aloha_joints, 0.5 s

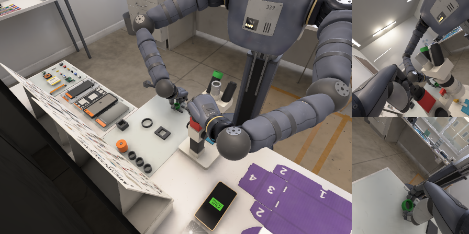R joints 68 41 -100 94 98 -93 -135, 385 -226 19, 0 0 -100, -99 -16 0, 32, tips 15 23 125, 24 70 125, 7 70 126, -10 41 66, -22 39 60. L joints 73 15 -64 48 136 -96 -93, 557 4 265, -27 -51 -82, 50 65 -57, 0, tips 21 -44 80, 17 -48 125, 6 -44 74, -10 -40 66, -22 -39 60. Torso joints 742. Base. Camera 942 232 754, -50 -42 -75, -59 80 -5
[1.278, 0.263, -1.111, 0.838, 2.366, -1.671, -1.619, 0.00, 0.021, -0.044, 0.080, 0.017, -0.048, 0.125, 0.006, -0.044, 0.074, -0.010, -0.040, 0.066, -0.022, -0.039, 0.060, 1.190, 0.718, -1.739, 1.644, 1.703, -1.630, -2.364, 0.33, 0.015, 0.023, 0.125, 0.024, 0.070, 0.125, 0.007, 0.070, 0.126, -0.010, 0.041, 0.066, -0.022, 0.039, 0.060, 0.742, 0.000, 0.000, 0.000]

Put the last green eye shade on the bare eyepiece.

[1.278, 0.263, -1.111, 0.837, 2.367, -1.671, -1.619, 0.00, 0.022, -0.045, 0.081, 0.017, -0.048, 0.124, 0.006, -0.043, 0.074, -0.010, -0.040, 0.066, -0.022, -0.039, 0.060, 1.190, 0.718, -1.738, 1.645, 1.703, -1.630, -2.363, 0.12, 0.016, 0.036, 0.123, 0.023, 0.064, 0.125, 0.006, 0.062, 0.124, -0.010, 0.041, 0.064, -0.021, 0.039, 0.058, 0.742, 0.000, 0.000, 0.000]
